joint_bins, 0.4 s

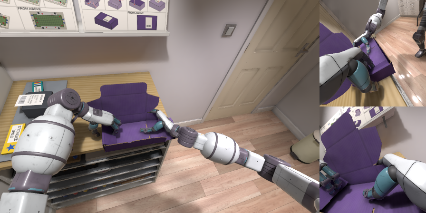R joints 50 37 -46 107 -7 -29 110, 777 -29 904, 45 77 -46, 89 -34 30, 73, tips 31 14 153, 30 105 154, 6 110 155. L joints 87 37 -58 74 102 -87 -73, 779 172 930, 0 -3 -100, 24 97 -3, 57, tips 21 -21 153, 30 -97 155, 6 -99 154. Torso joints 467. Base. Camera 330 243 1630, 52 -42 -74, -50 -86 14

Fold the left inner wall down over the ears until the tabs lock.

128 128 128 128 128 128 128 164 128 128 128 128 128 128 128 128 128 129 127 127 127 126 127 127 93 128 126 127 128 130 127 128 130 127 128 128 128 128
